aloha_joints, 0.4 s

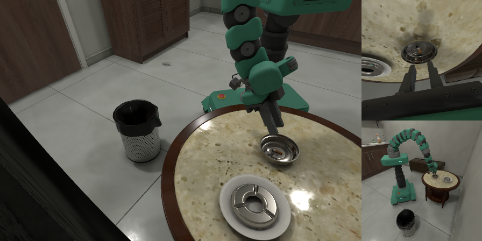R joints -59 24 9 22 59 11 -141, 277 551 585, -36 44 -82, -78 -63 0, 26. Torso joints 218. Camera 576 913 976, -10 -74 -67, -99 16 -3
[-1.027, 0.412, 0.151, 0.379, 1.035, 0.199, -2.453, 0.24, 0.218]

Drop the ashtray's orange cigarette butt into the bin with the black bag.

[-1.098, 0.449, 0.165, 0.351, 1.085, 0.202, -2.463, 0.24, 0.218]
